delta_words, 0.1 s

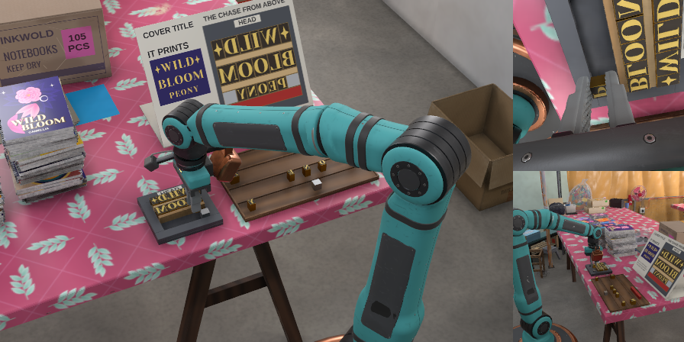R -148 1317 1376, 0 100 0, -41 0 91, 16. Camera 1378, 0 66 75, 100 1 0

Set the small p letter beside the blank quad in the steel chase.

R right 1 down 10 close 4
